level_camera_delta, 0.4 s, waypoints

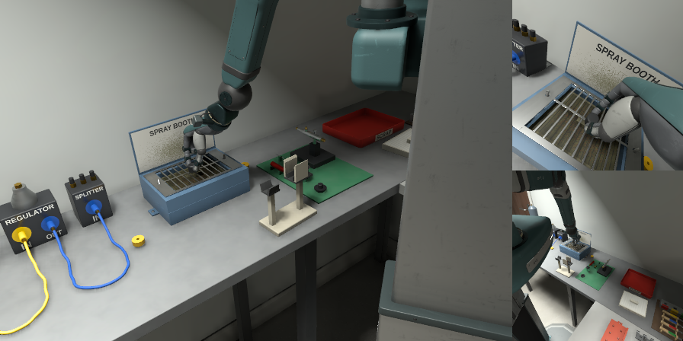R -194 500 933, -22 96 -17, -62 0 79, 6, tips 15 32 124, 16 63 125, 6 44 68. Camera 590, -3 49 87, 100 7 0

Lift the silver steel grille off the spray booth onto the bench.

R500482500500500500494t502516495i502485495m500500496
